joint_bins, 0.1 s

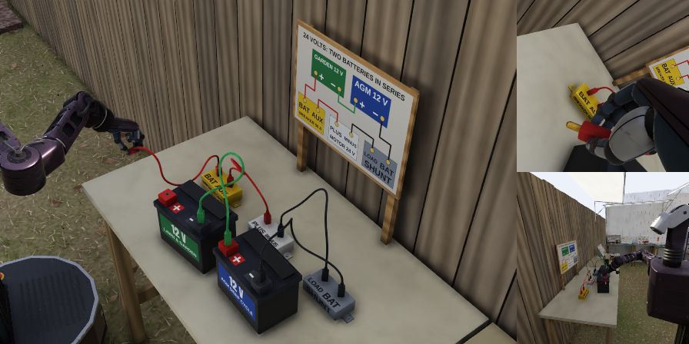R joints 85 76 -88 136 50 -68 44, 437 -243 1028, 12 -21 -97, 95 32 4, 12, tips 12 27 104, 20 52 105, 5 51 105, -8 35 48, -18 35 43. Torso joints 704. Base. Camera 257 -1641 2115, 28 71 -65, 93 -37 0

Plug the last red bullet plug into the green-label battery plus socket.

132 130 130 127 124 123 116 1 128 128 128 128 128 128 128 128 128 128 128 128 128 128 128 128 128 128 128
